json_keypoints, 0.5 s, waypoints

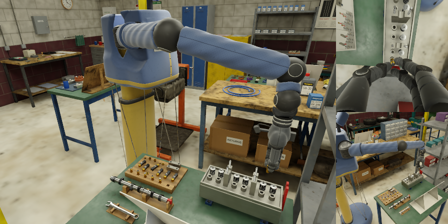R 992 -344 241, -1 0 -100, -21 98 0, 0, tips 0 -11 177, 15 14 179, -15 7 176. Camera 1125 -1098 763, -59 70 -41, 77 64 -2
{"arm": {"points": [993.5, -344.3, 360.6, 994.0, -354.2, 240.6, 989.9, -334.6, 240.7], "thumb": [0.0, -11.3, 176.8], "index": [15.2, 14.2, 178.7], "middle": [-15.2, 7.4, 176.1]}}

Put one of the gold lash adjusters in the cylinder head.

{"arm": {"points": [1023.6, -334.2, 290.9, 1025.9, -343.8, 170.9, 1021.7, -323.8, 170.9], "thumb": [0.0, -6.7, 173.9], "index": [15.2, 7.2, 176.3], "middle": [-15.2, 7.0, 176.0]}}
